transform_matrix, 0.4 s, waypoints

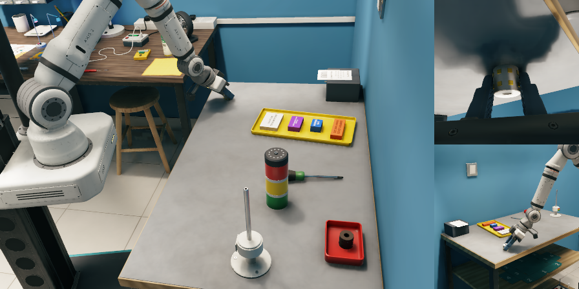R 543 389 20, 51 40 -76, -63 78 -1, 29. Camera 527 -986 748, -3 82 -57, 100 -3 -9
matrix: -0.589 -0.630 0.506 0.543 -0.482 0.777 0.405 0.389 -0.648 -0.006 -0.761 0.020; gripper: 0.029

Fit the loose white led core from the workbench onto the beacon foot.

matrix: -0.597 -0.616 0.513 0.542 -0.472 0.788 0.396 0.376 -0.648 -0.006 -0.761 0.069; gripper: 0.025
